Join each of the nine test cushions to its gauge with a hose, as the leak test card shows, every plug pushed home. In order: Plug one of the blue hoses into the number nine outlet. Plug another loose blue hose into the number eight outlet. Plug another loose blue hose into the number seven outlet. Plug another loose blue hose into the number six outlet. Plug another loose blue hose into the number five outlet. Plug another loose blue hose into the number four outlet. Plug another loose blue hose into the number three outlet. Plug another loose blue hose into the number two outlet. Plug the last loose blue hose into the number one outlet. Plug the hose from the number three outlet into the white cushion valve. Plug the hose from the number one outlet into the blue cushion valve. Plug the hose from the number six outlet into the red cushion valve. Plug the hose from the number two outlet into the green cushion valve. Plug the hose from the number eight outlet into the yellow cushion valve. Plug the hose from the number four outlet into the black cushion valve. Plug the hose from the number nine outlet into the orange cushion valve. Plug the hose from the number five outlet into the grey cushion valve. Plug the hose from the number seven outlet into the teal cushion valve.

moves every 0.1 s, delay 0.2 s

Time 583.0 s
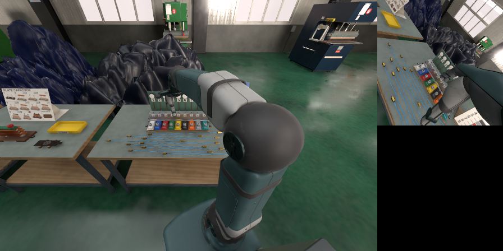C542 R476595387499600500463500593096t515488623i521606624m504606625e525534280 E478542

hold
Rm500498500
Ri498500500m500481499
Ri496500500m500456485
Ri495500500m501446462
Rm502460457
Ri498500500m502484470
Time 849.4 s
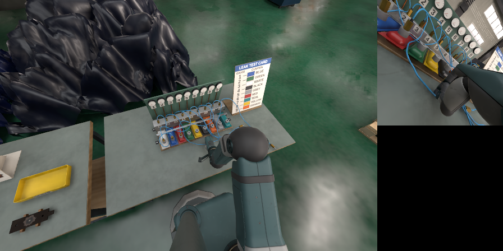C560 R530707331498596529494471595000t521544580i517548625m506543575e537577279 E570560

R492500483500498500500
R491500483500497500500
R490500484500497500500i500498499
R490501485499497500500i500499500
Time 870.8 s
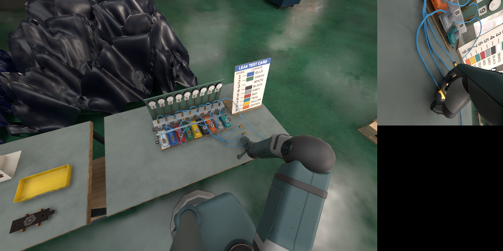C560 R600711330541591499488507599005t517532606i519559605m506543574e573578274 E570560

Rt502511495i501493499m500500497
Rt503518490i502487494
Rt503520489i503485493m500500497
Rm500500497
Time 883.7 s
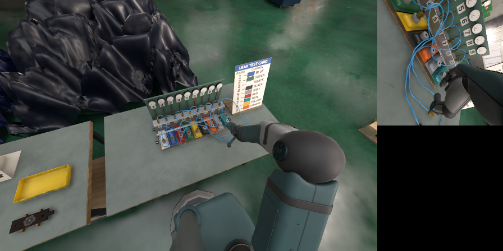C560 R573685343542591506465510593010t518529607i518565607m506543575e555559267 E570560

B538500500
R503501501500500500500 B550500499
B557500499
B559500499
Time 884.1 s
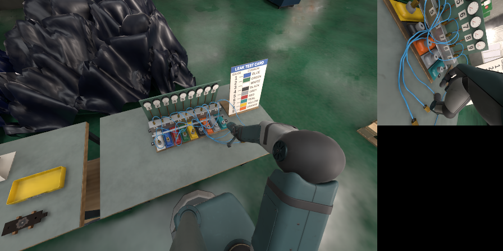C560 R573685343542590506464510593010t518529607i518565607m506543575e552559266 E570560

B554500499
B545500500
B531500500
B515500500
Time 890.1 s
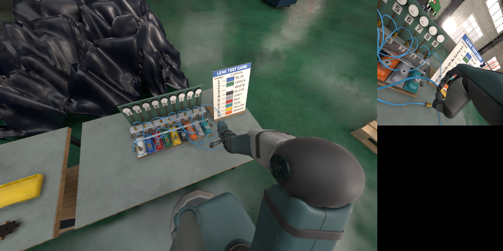C560 R542671339498596526507474596002t516534607i520559607m507545562e544549258 E570560

R475495498506508517500
R474496498506507517500
R473498499506506517500i501491495
R473499499506506518500
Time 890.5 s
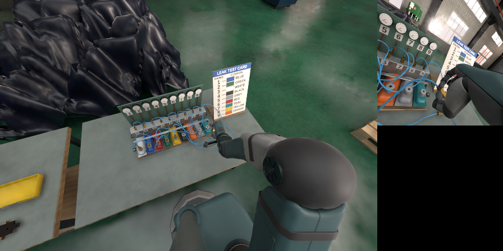C560 R533669338481592535522470593002t516534606i520559606m507545562e541549258 E570560

R473499498505505518500i500492496
R472499498505505518500
R472500499505504519500t502509496
R472500499505504519500t502510495i502490495
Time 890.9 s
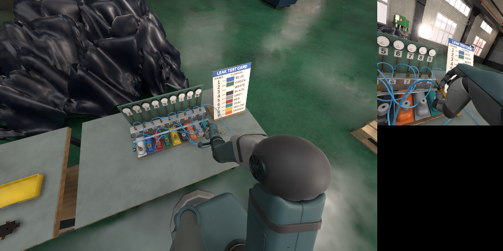C560 R521668338462581544537470588003t516534606i518559606m507545562e536552261 E570560

R473500499504503519500
R473500499503503519500t501509495i502491495
R473500499503502519500
R473501499503502519500
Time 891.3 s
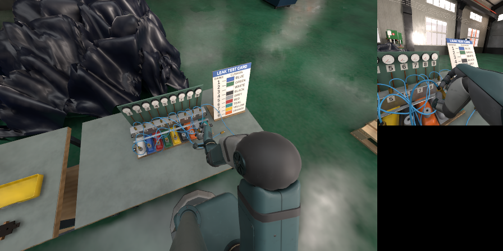C560 R508667338442564551550479584003t517534606i519558606m507545562e531556265 E570560

R472502499502501520500
R472506501502501520500
R472513504502500519500
R476522508501500515500
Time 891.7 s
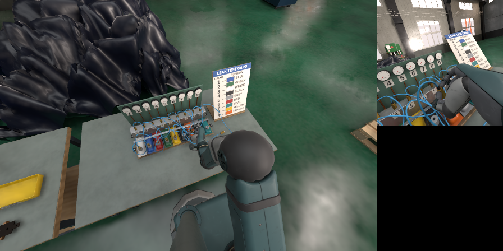C560 R498667338429546553555490583003t516534606i519558606m507545562e525563269 E570560

R483530512500500509500
R489535514500500504500t501510495
R493537514t501513494i502489494
R496528511500500500500t501515492i502487492
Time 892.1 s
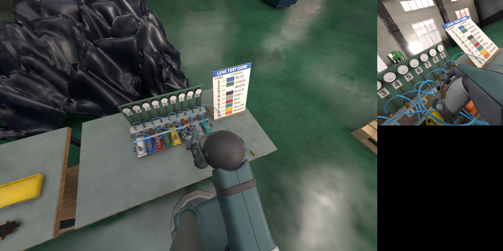C560 R489680344423534553556498583003t516534606i519558606m507545562e519577276 E570560

R499514506t502516491i502486491
Rt503518490i501484489
Rt503514493i502487492
Rt502510496i502490494m500501499
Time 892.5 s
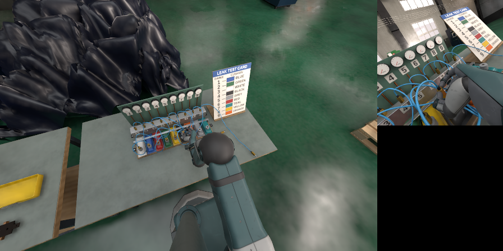C560 R488686346423534553556497583002t516535606i518559606m507545562e518585279 E570560

R501501500499500501500t502508497i502491495
R501504499499501502500
R501506499498501502500t501509496m500500501
R501506500
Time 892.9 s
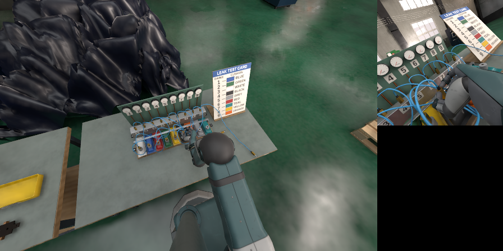C560 R488687346422533553556499583003t516534607i519558606m507546561e518586279 E570560

R501506500
R501506500
R500504500t503511494i501492497
Ri501491496
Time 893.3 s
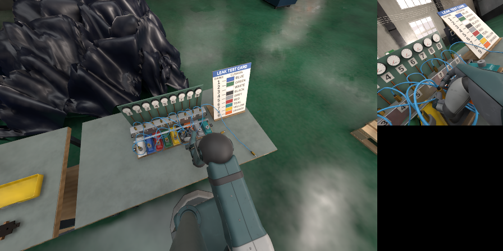C560 R489689346422534553557500582003t516534607i519558606m507546562e518587280 E570560

R500502499t503514493i502489495
Rt502516491i502487493
Rt502517490i503485492
Rt502519489i503484490
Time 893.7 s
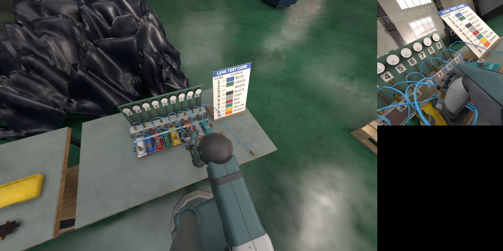C560 R489690346422534553557500582002t518535606i519559607m507546562e518588280 E570560

Rt503519488i504483489
R500502499501500500500t503520487i504482488
R499504499504499497500
R499507499507498495500
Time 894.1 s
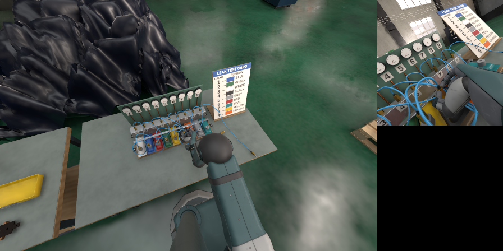C560 R489690346422533553557500582002t517536606i518559607m507546562e518588280 E570560

R499510499506499496500
R500511500504499498500
R500512499503499498500
R500513499502500498500
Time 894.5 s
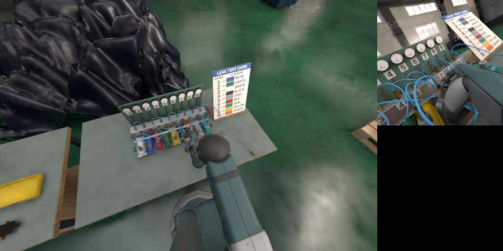C560 R488692347423533555555490583001t520537605i519559607m507546562e518593282 E570560

hold
R500507499
R500507499499500500500
hold
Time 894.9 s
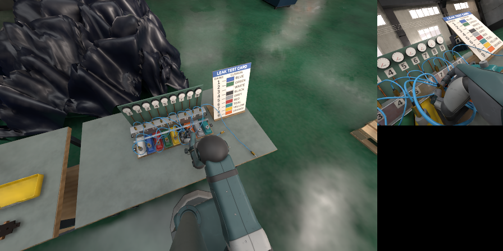C560 R488693347423533555554487583000t521537604i519559607m507546562e517596282 E570560

R500506499
R500503499
R500500499t499517490i503482489m500499500
Rt498510495i502489493m500498504
Rt497498500i500500498m500499506
R500501500t497492501i499506500m500500508
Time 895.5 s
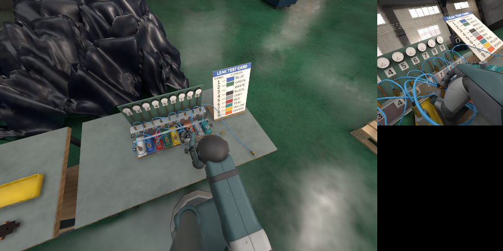C560 R488693346423533555554487583000t521537605i519559607m507545564e518594282 E570560

Rt497492501i499507501m500500506
Rt498491502i499506501m500500505
Rt499497501i499502500m500499503
hold
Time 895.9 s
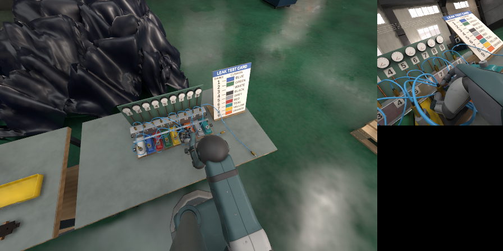C560 R488693346423533555554488583013t517527606i517567608m507544573e518595282 E570560

R503498497i500499500
R513494490500502500500
R524488483500503500500
R530478479500504499500
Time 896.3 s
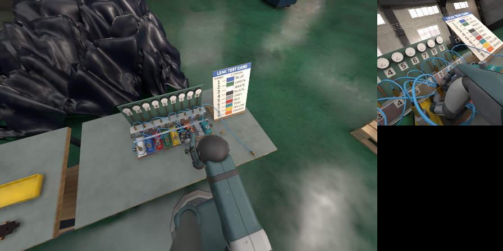C560 R491692344424533556555487583012t517527606i517566608m507543574e519593281 E570560

R533471480499505498500t500501500i500499500
R539472482497506495500t501504499i501496499m500500499
R544479484494507491500t500501500i500499500m499500500
R547485486492507489500t501505498i501495498m500500499
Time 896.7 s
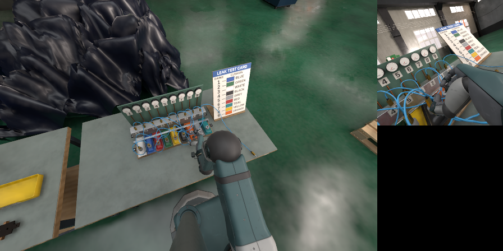C560 R505682337430537561561487578010t517529606i518565607m507543574e526581279 E570560

R549489487491507489500t500500501i500501501m500500501
R550492487491507489500t500499501
R551494487490507489500
R552495487489507489500
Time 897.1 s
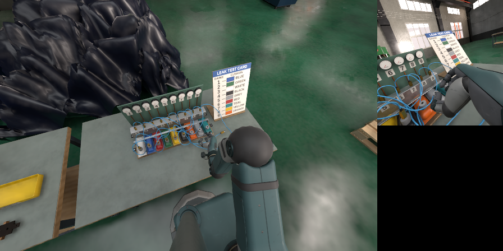C560 R528678330445557561567486573009t518530606i518564608m506543574e537568274 E570560

R552496488489507490500
R552498488488507491500
R552500488488507491500
R552500488488506492500
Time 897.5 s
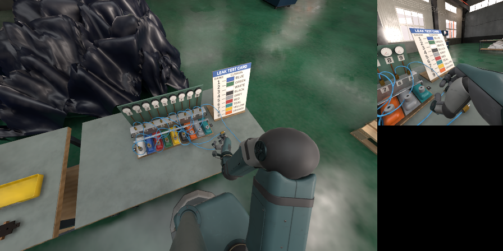C560 R546677326458571557572488569009t518530607i518565608m506543574e549558267 E570560

R553500488487506492500
R554500488487506493500
R553501488487506494500
R553504488487505495500
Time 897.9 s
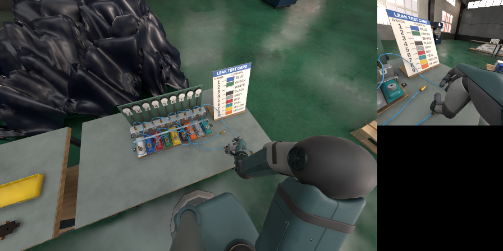C560 R567678320470584546576492564009t518530607i518565608m506543574e559552259 E570560

R553508488487504496500
R552514488487504497500
R550520488488504498500
R548525489489503498500
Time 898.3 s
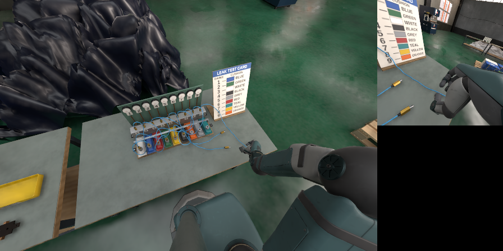C560 R588682315477592531580499560009t518530607i518565608m506543574e568551255 E570560

R545529489490502499500
R544532490490502499500
R538530490491501500500
R523518493
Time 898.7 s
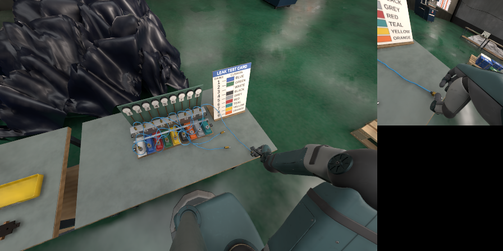C560 R609695311479596516582508557009t518530607i518565608m506543574e579559257 E570560

R509505496
hold
hold
R501500500500500500500
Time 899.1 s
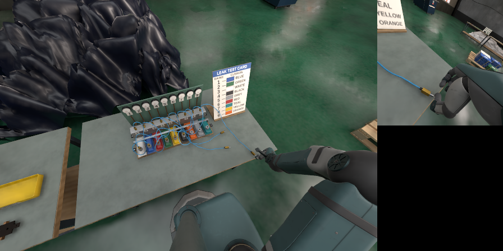C560 R612698309479597513582510557009t518530607i518565608m506543574e583563258 E570560

hold
R496509505500499500500
R492522511500497500500
R491528514500496500500
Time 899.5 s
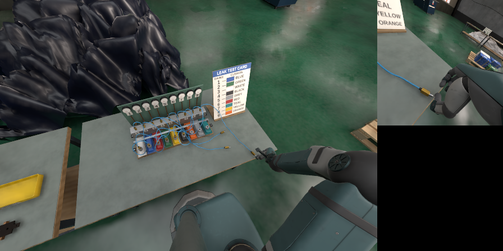C560 R612699310479597513582510557009t518530607i518565608m506543574e583564259 E570560

R493526511500497500500
R495521506500498500500
R498516502
R500510500
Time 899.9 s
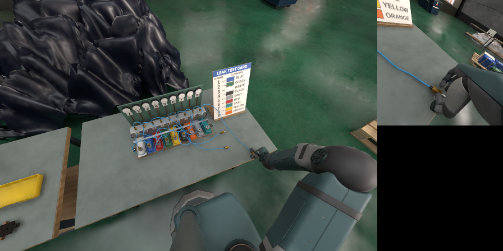C560 R609710314479597512579510560009t518529607i518565608m506543574e584573265 E570560

Rt500502500i500499501
R499505499t500505500i500497502
hold
Rt500499500i500497502
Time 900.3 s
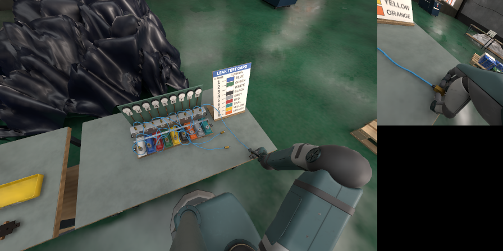C560 R610711315480597513579509561006t518531607i519562606m506543574e585575266 E570560

Rt500500499i499500501
Rt500505497i500497499m500500498
Rt501510495i501494497m500500497
Rt501510495i501493497m500500497
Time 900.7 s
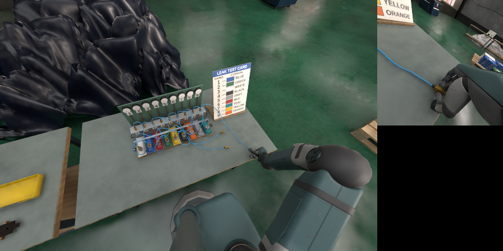C560 R610711315480597513579509561004t518532606i518560606m506543574e585575265 E570560

Rt501509496i501492498m500500497
R498503499499497499500t501508497m500500497
R498502500498494497500m500500497
R499501502498492495500t501508497i502491497m500500497
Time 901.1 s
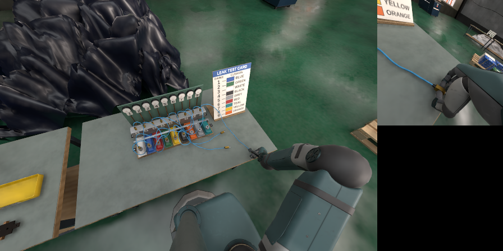C560 R610711315481597512578508562002t518535605i518560606m506543570e585575266 E570560

R499500503499491494500m500500497
R500500505497489493500
R501501506495487493500m500500497
R502501507494485493500
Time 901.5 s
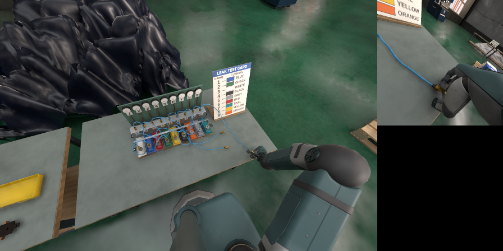C560 R610711316487599508570503571002t518534606i520559606m506543566e584575266 E570560

R502501507494485492500
R502501507494485492500t501509496m500501499
R502501506494484492500
R502501506495484491500
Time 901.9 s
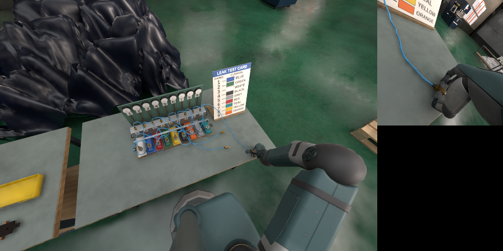C560 R611711318498600498554503584002t518534606i520559606m507544564e583575267 E570560

R502501506496485491500
R503500506496485491500t501510496i500491496m500501499
R503501506496485491500
R502501506497486490500
